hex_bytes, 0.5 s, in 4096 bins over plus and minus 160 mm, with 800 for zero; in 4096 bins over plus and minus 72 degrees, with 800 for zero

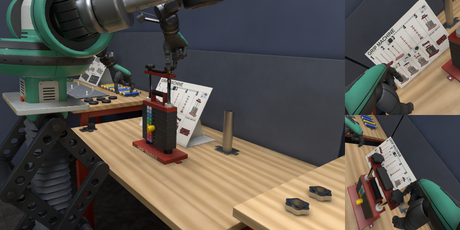R -1 102 1122, 0 100 0, 33 0 95, 35, tips 15 15 124, 14 86 125, 6 43 74, -10 40 66, -22 39 59. L -232 254 1419, -1 100 -1, -87 -1 -49, 37, tips 15 -11 125, 15 -82 125, 7 -44 74, -10 -41 66, -21 -39 60. Base. Camera 483, 0 25 97, 100 -2 0

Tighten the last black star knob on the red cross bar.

9276D88037F9802806B428008008008057BD7FF8008008008008008008008008008008008008008008009E48008008008008008008008008008008008008008008008037FE7FF
